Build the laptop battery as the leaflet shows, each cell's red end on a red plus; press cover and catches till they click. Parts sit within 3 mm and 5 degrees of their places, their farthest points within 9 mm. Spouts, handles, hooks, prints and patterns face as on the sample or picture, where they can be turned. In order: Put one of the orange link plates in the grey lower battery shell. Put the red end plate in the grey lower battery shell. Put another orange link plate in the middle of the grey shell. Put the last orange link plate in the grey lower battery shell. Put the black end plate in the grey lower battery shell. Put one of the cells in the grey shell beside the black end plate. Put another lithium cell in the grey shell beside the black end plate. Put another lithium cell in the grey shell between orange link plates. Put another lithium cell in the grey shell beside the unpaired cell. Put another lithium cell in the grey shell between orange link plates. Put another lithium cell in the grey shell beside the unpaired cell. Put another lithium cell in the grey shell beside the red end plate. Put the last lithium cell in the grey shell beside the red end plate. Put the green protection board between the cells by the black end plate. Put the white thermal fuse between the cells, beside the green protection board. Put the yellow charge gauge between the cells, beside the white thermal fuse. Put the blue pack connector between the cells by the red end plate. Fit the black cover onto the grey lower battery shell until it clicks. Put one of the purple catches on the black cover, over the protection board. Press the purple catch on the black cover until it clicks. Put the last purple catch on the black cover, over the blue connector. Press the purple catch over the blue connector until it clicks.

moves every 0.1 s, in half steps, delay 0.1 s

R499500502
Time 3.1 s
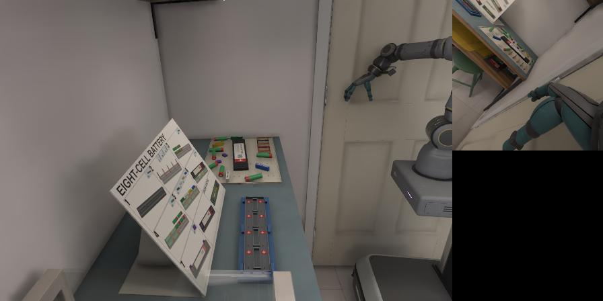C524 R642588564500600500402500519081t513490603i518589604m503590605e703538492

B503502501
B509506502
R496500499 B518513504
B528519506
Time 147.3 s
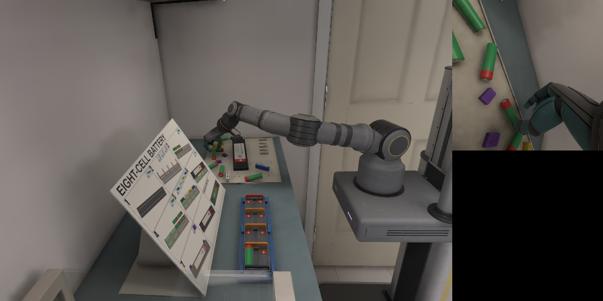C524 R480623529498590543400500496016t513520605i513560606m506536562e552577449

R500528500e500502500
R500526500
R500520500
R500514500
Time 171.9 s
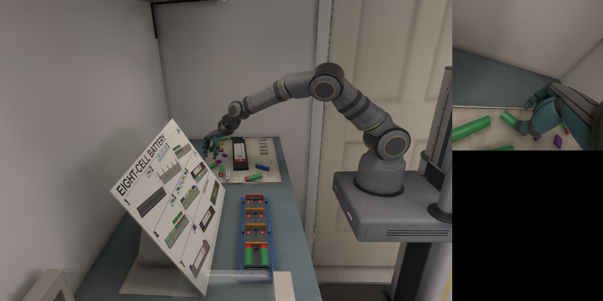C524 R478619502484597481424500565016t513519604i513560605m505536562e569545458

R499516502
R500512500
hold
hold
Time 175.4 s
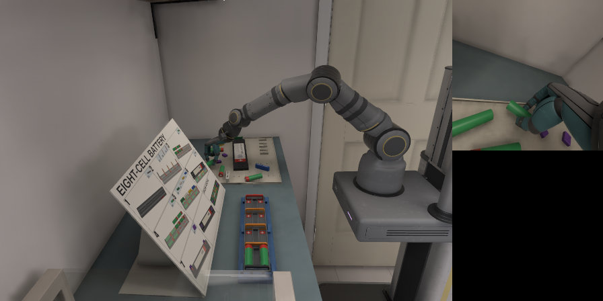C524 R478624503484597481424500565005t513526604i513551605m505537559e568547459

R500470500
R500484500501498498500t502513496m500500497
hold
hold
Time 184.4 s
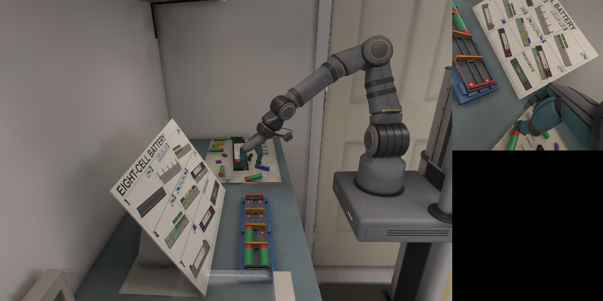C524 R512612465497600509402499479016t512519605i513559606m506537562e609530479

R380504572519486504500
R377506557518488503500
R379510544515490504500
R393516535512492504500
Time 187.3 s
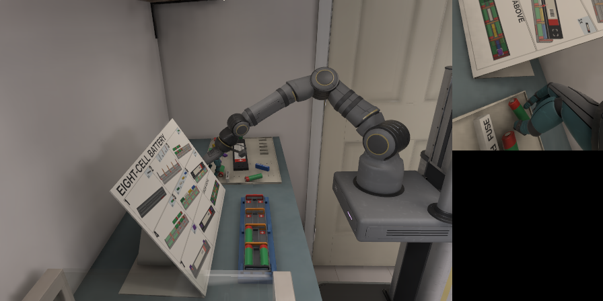C524 R478629482493597523405500468016t512519605i513559606m506537562e578553492

hold
hold
R500502500t501506500i500494500
hold
Rt500506500i500494500
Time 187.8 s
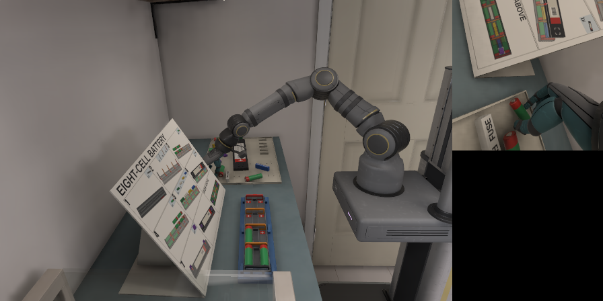C524 R478629482492597523405500468013t513521605i513557606m506537562e578553492

Rt500506500i500494500
Rt500505500i501494500
Rt500502499i500497499
Rt500506498i501492497
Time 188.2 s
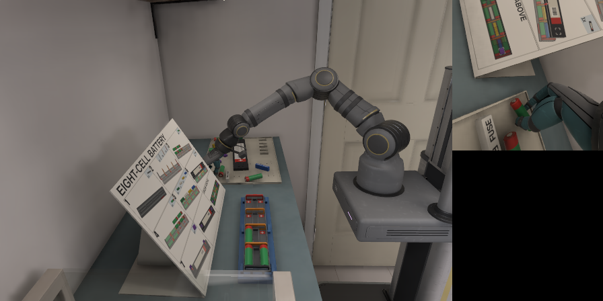C524 R478629482492597523405500468006t513526605i513553606m506537562e577553492

R499500502t501511496i502488495m500500497
R499492502t501515495i502486495
R500482500
R500466500m500500497
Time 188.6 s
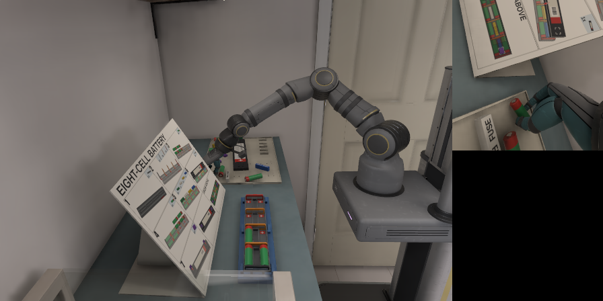C524 R478629482493597523405500468005t513526604i513551605m506537560e577553492

R500456500
R500452500m500500497
R499456502
R500470500
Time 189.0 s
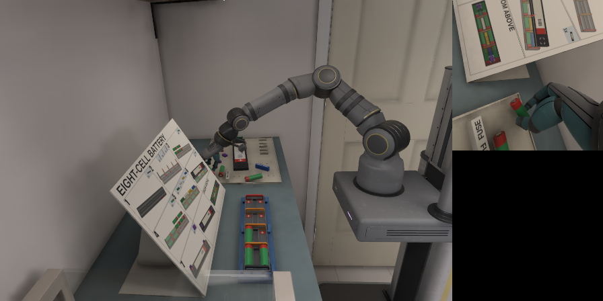C524 R478622482492597523405500468005t513526604i513551605m506537557e579552492

R500484500m500500498
hold
hold
Rm500501498
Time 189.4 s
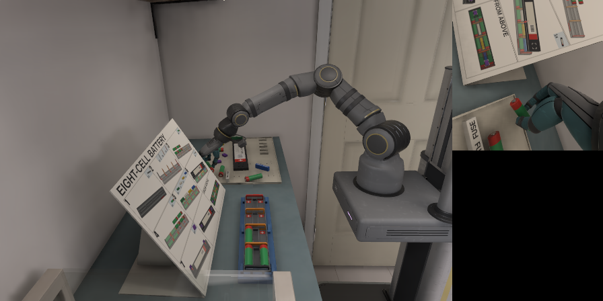C524 R478619482492597523405500468005t513526604i513551605m506537555e580551492

hold
R500490500
R500474500
R508452503
R518434506497504500500
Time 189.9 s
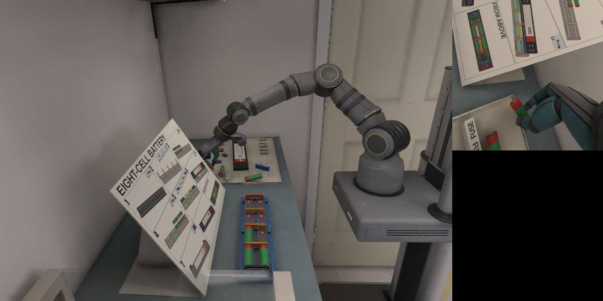C524 R478617482492597523405500468006t513526604i513551605m506538553e580551492

R540420510494510498500
R565414517490518497500
R589414522484526495500
R603420526481532496500
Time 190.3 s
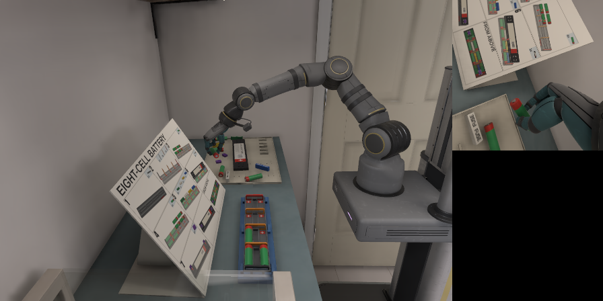C524 R485604484494598520403500474006t513526604i513552605m506538553e587545491

R611426526480534497500
R613434526480534497500
R607440524481530496500
R596448522482528497500
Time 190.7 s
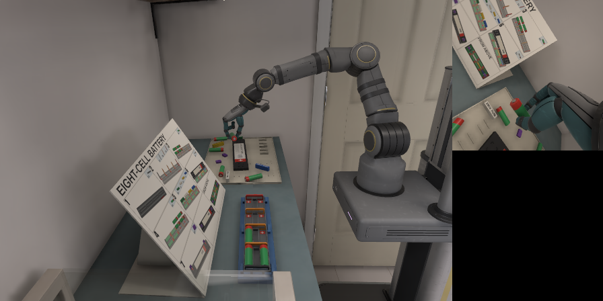C524 R503592488498600509400499492006t513526604i513552605m506538553e605535488

R583456520485524496500
R570462518488518499500
R555468514491512498500
R540476510
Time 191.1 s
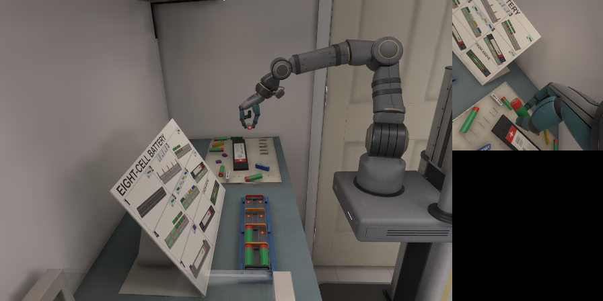C524 R517585490500600502400499505006t512526604i513552605m506538553e620532483

R527484508
R515490504500502500500
R506496502
hold
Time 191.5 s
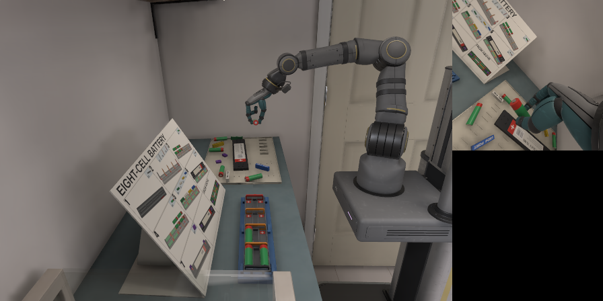C524 R521582491500600500400500507006t512526604i513552605m506538553e625532483

Rt502514496
hold
hold
hold
R497500500
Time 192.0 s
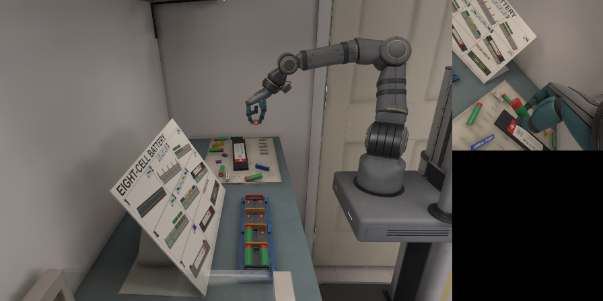C524 R521582491500600500400500508006t513526605i513552605m506538553e626532483

R497502500498500499500
hold
hold
hold
hold
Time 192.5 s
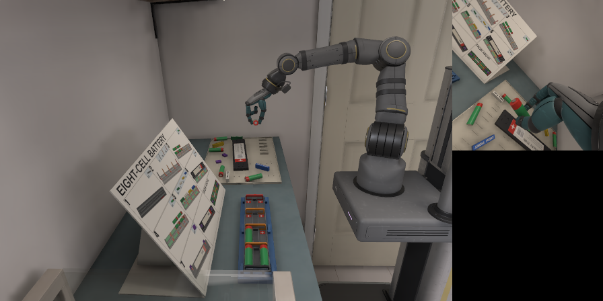C524 R521582491500600500400500508006t513526605i513552605m506538553e625532483

R500496500
R502486501e504494488
R508474503e505490476
R510464503500502500500e508486463
R516458502e509482454
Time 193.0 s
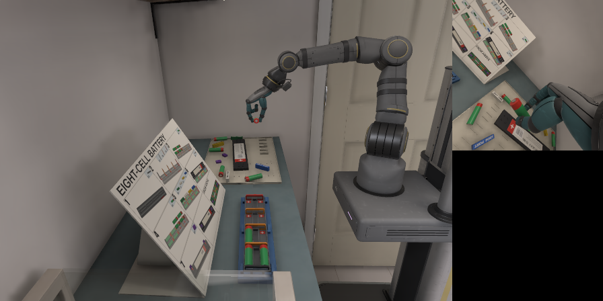C524 R522580492500600500400500508006t513526605i513552605m506538553e625531482

R516456499e507480445
R515460496e502478438
R509466494500500500500e497480435
R506476492e490482434
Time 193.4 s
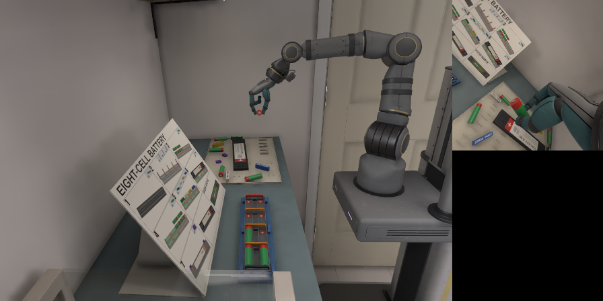C524 R525573491500600500400500509006t513526605i513552605m506538553e627528473

R500488493e484486438
R498500493e481488446
R494510495500498500500e476490452
R490518497e476492459
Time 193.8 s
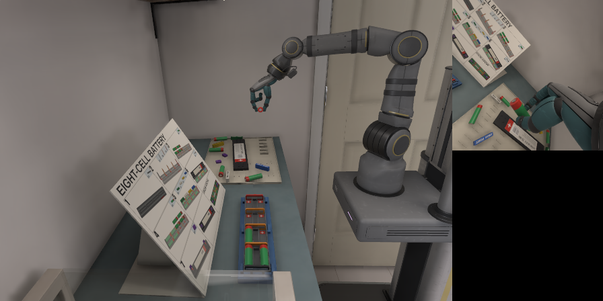C524 R525571490500600500400500508006t513526605i513552605m506538553e625526463

R488526499e473496467
R488532503e472498474
R488536506e473498479
R487536508e474498485
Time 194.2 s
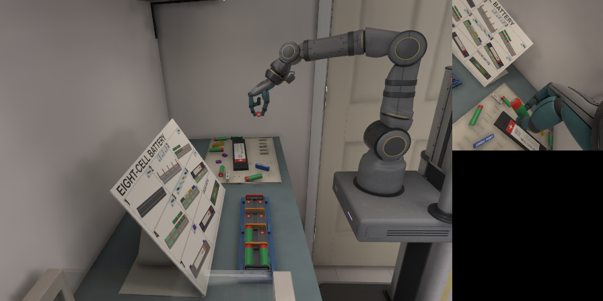C524 R523575490500600500400500508006t513526605i513552605m506538553e621525457

R488534509e476498492
R490530507e481500496
R492524507e484500498
R495516506
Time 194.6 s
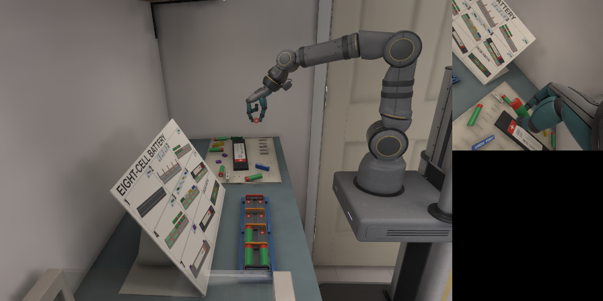C524 R522581491500600500400500508006t513526605i513552605m506538553e617524455

R496510505
R498504503
hold
hold
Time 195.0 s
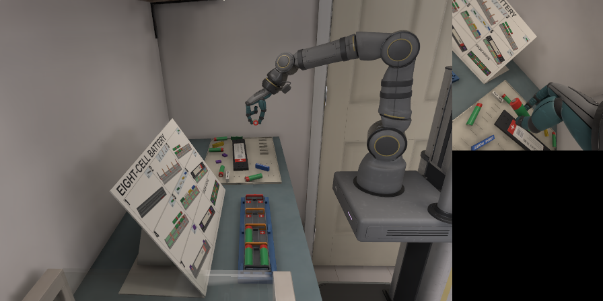C524 R521582491500600500400500508006t513526605i513552605m506538553e615525455

R498502483500496500500
R497506465500492500500
R497510445501480498500
R496510436503470500500
R496510436503460500500
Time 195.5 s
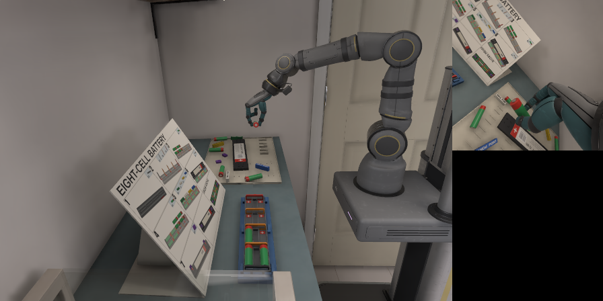C524 R521583487500600500400500503006t513526605i513552605m506538553e616524454

R495510441503454500500
R495510446503452500500
R496508449504452501500
R497508450503452502500
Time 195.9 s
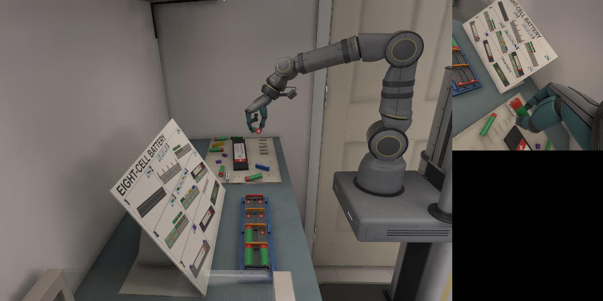C524 R520585477500600502402500479006t513526605i513552605m506538553e616524454

R497508450503452502500
R497508450502452501500
R497508450502452501500
R496508452502452501500
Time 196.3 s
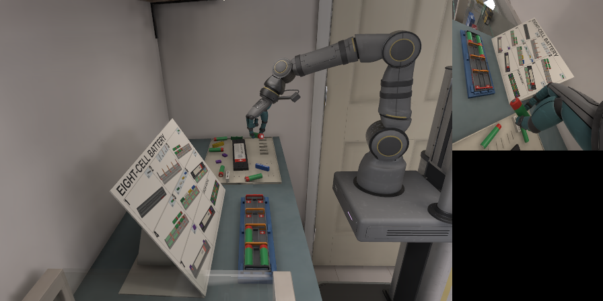C524 R520586468498600504412500453006t513526605i513552605m506538553e615525455

R496508452503452502500
R497510450503452502500
R497508450503452502500
R497508450500452503500
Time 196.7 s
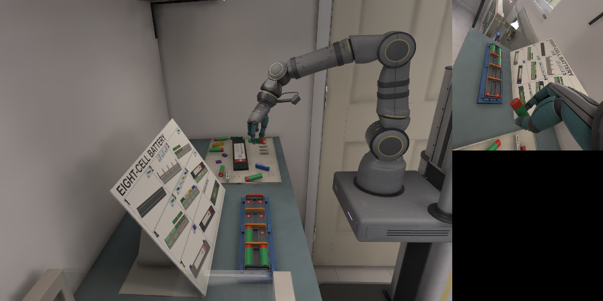C524 R519588460495600505428500431006t513526605i513552605m506538553e611525455

R497508450500450503500
R496510452500452503500
R496508452502452504500
R497508450500452503500
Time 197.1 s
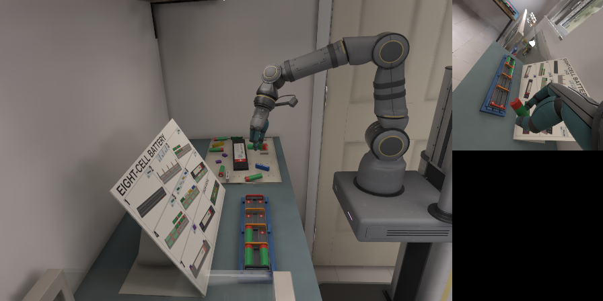C524 R519589452492600505450500414006t513526605i513552605m506538553e607525456

R497508450500452503500
R498510453500452503500
R496508452502452504500
R497508450501452506500
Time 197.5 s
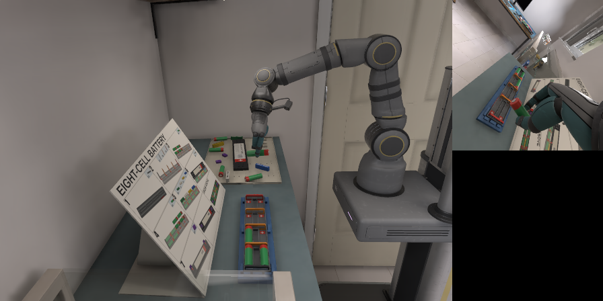C524 R519591443490599503475500403006t513526605i513552605m506538553e602526456

R497508450499452504500
R498508453499452504500
R498508453499452504500
R498508453500452503500
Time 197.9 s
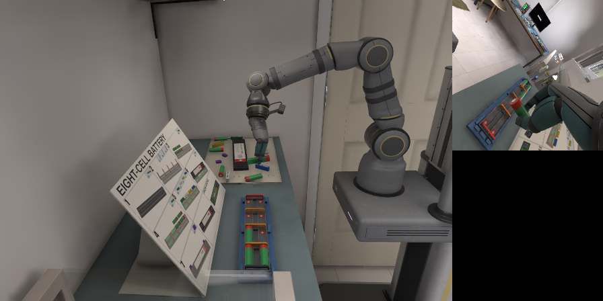C524 R518592435486599500502500400006t513526605i513552605m506538553e596528456

R496508452500452503500
R496508452498452503500
R496508452498452503500
R498508453498452503500
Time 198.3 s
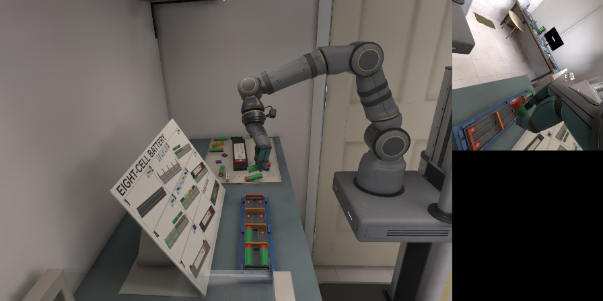C524 R518594427485599496530500405006t513526605i513552605m506538553e590530455

R496508452498452503500
R496510452498452503500
R496510452498452503500
R498510453498452503500
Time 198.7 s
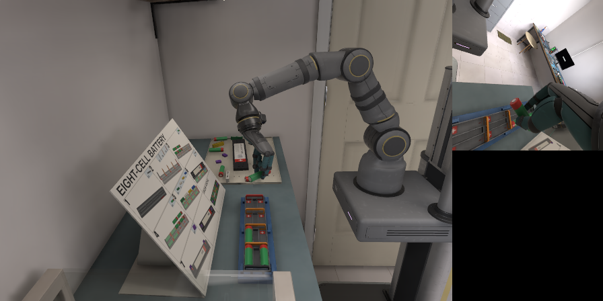C524 R517595419485598490555500416006t513526605i513552605m506538553e583534454

R498508453498452503500
R497510455498452503500
R497514455496452502500
R497516455496452502500
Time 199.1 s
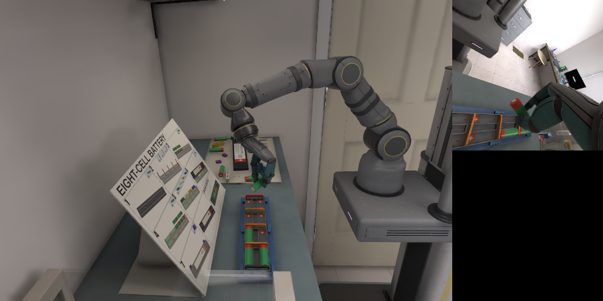C524 R517597410487598486576500435006t513526605i513552605m506538553e576539451

R497518455496452502500
R497522458496452502500
R497528460496452502500
R496536462496452502500
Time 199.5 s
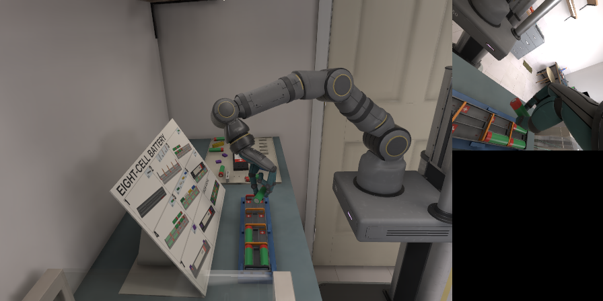C524 R516600403491598480591500458006t513526605i513552605m506538553e568546446

R497546465496454502500
R498558473496462502500
R499566484497470500500
R499562494
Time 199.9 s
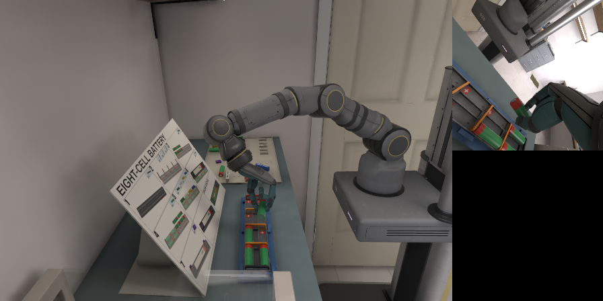C524 R516607396496597476599500483006t513526605i513552605m506538553e563555441

R498552499
R500538500
R502530501
R500522503
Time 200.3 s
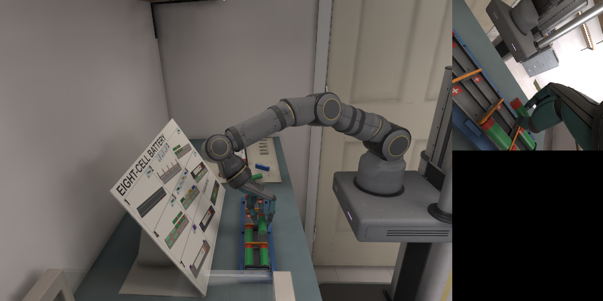C524 R516617395498597476600500490006t513526605i513552605m506538553e560559439

R500518503
hold
R500506503
hold
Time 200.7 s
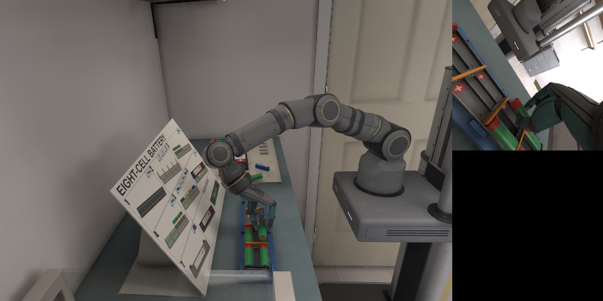C524 R516620395497597476600500490006t513526605i513552605m506538553e560560439

hold
hold
R500498500
hold
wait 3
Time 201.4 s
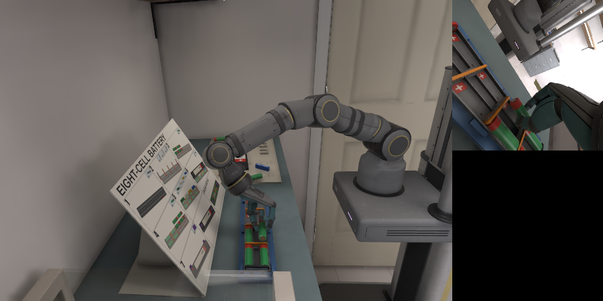C524 R516621395497597476600500490006t513526605i513552605m506538553e560560439

hold
R500498503
R502496504
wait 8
R500500503500496500500
R500502503
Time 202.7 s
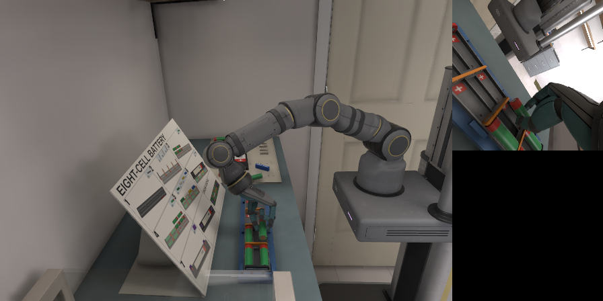C524 R516620396497597476600500490006t513526605i513552605m506538553e560560439

R502506501500496500500
R502510501
R502512501
R500514503
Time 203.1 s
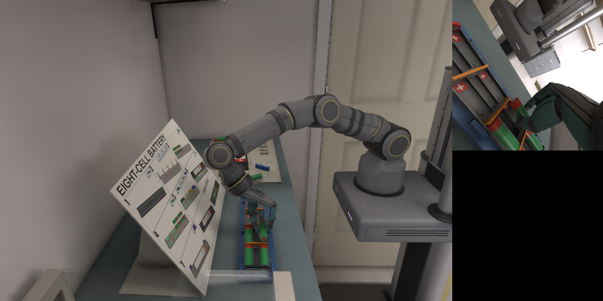C524 R516621396498597476600500492006t513526605i513552605m506538553e560560439

R500514503
R500514503
hold
hold
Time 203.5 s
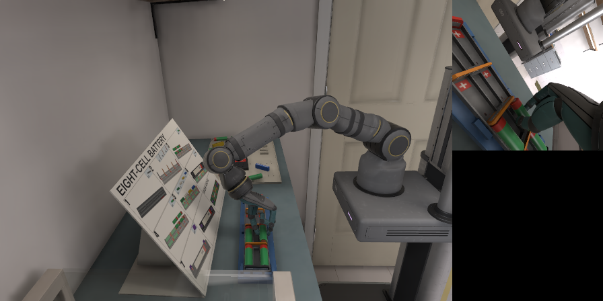C524 R516624396498597476600500492006t513526605i513552605m506538553e559561439

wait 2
R499500502t501508498i501494498
Rt500501500i500499500
Rt500499500i500501500
R502500501t500498500i500501500
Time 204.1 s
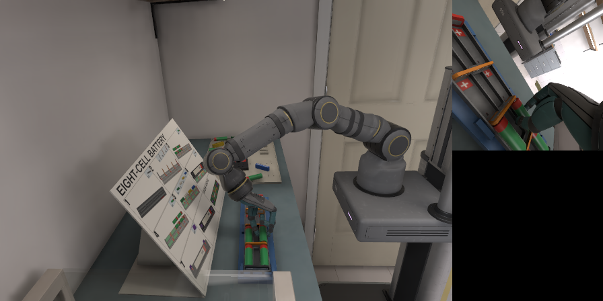C524 R516625396498597476600500492006t513526605i513552605m506538553e559561439

Rt500498500i500502500
Rt500498500i500503500
Rt500495500i500507500m500499503
R499500502
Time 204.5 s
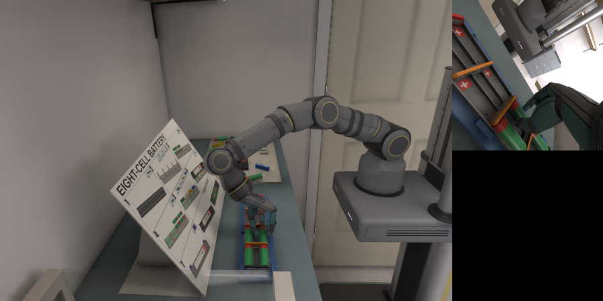C524 R516625396498597476600500492010t513524605i513554605m506538553e559561439

Ri500503500m500500505
Rm500500505
Rm499500505
Rm499499504
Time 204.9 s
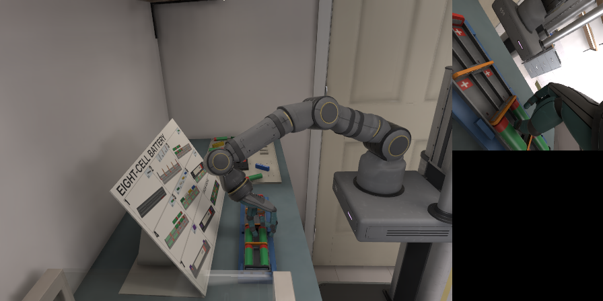C524 R516625396498597476600500492016t513520605i513559605m506537558e559561439

R500490503
R500476503
R507460500
R520446500
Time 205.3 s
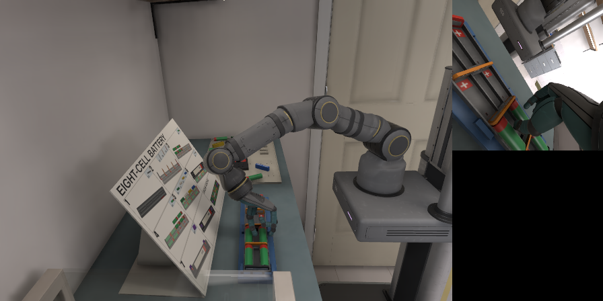C524 R516624396498597476600500492016t513519605i513559605m505536562e559561439

R540444497
R564454496
R576470495
R578484496
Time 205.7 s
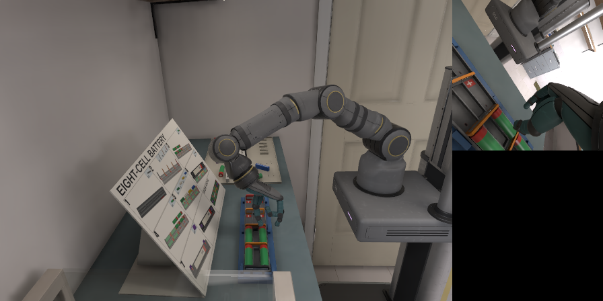C524 R521615395498597476600500492016t513519605i513559605m505536562e564553441

R570492498
R557498498
R541498499
hold
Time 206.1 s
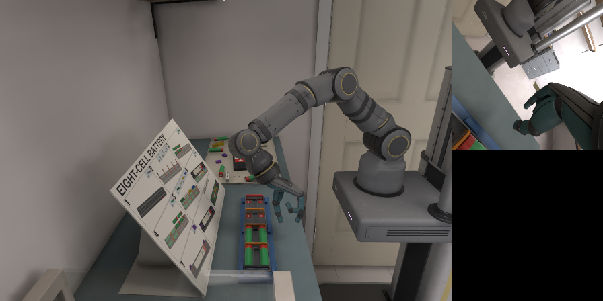C524 R533613394497597476600501492016t513519605i513559605m505536562e571544443

hold
hold
hold
B500499500
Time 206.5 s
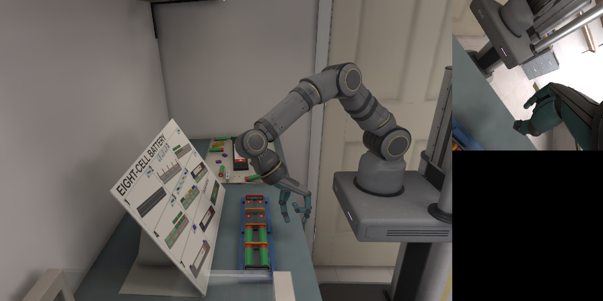C524 R536613394498597476600500492016t513519605i513559605m505536562e573542444

B500493500
B500480500
B500466500
B500454500
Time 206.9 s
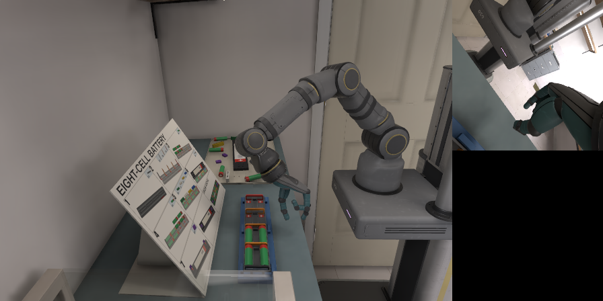C524 R536614399498597476600500492016t513519605i513559605m505536562e573542448

B500446499
B500441499
B500439500
B500442500
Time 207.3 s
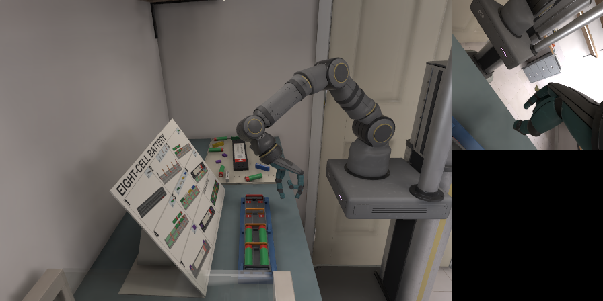C524 R538613424498597476600500492016t513519605i513559605m505536562e575542470

B500448500
B500457500
B500468500
B500482499
